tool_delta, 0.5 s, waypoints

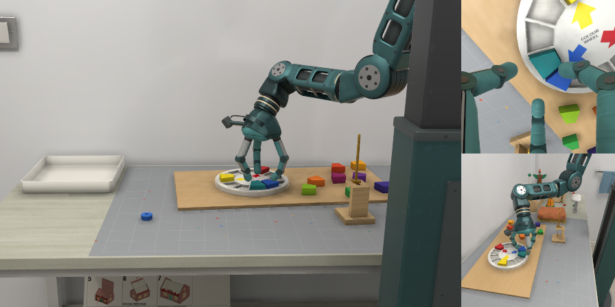R 78 429 1324, 0 100 0, 80 0 59, 56, tips 0 -37 152, 32 18 152, -31 18 152. Base. Camera 497, 0 28 96, 100 -1 0

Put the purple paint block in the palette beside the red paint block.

R449680496500500561501t500499500i500500500m499501500 B500500500
